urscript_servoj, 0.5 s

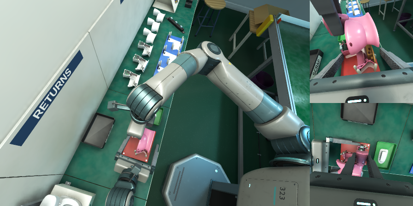R joints 96 27 -80 99 -85 101 66, 606 -100 128, 5 0 -100, 11 -99 0, 38. L joints 60 31 -65 110 -93 52 -22, 566 -74 27, 5 -83 -55, -100 -5 -1, 128. Torso joints 552. Base. Camera 548 45 699, 6 -44 -90, -92 -37 13
servoj([1.6769, 0.4738, -1.3914, 1.7316, -1.4896, 1.7599, 1.1575]) # right
rq_move(180) # right
servoj([1.0555, 0.5475, -1.1277, 1.9159, -1.6274, 0.9086, -0.3840]) # left
rq_move(0) # left
set_torso([0.552])
set_base([0.000, 0.000, 0.0000])

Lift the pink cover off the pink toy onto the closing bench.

servoj([1.6760, 0.4740, -1.3922, 1.7304, -1.4906, 1.7594, 1.1560]) # right
rq_move(200) # right
servoj([1.0629, 0.5411, -1.1257, 1.8954, -1.6003, 0.9238, -0.4014]) # left
set_base([0.001, 0.000, 0.0004])
